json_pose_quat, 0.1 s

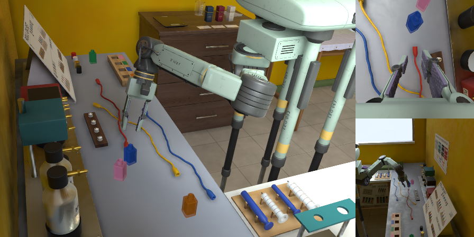R 663 8 70, 33 24 -91, 92 -30 25, 34. Base. Camera 985 868 674, -42 -74 -53, -89 44 9
{"arm": {"position": [0.663, 0.008, 0.070], "rotation": [0.003, 0.778, 0.594, 0.207], "gripper": 0.034}, "base": [0.000, 0.000, 0.000]}

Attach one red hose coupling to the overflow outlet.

{"arm": {"position": [0.668, 0.010, 0.062], "rotation": [-0.007, 0.781, 0.599, 0.176], "gripper": 0.031}}
